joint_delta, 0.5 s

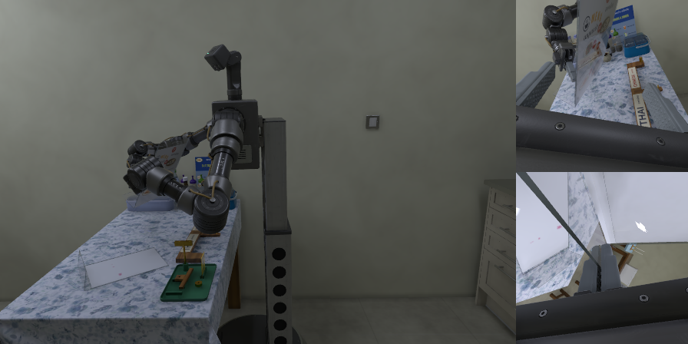R joints 61 24 -63 79 -69 23 -90, 508 -18 280, -28 81 -52, -61 26 74, 2. L joints 2 55 9 128 -61 38 -155, 357 235 421, 5 -99 -14, -86 3 -51, 110. Torso joints 901. Base. Camera -10 1489 705, -2 -97 -23, -100 3 -3

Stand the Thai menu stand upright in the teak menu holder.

R491486511502498516532499 L499500501500500501499500
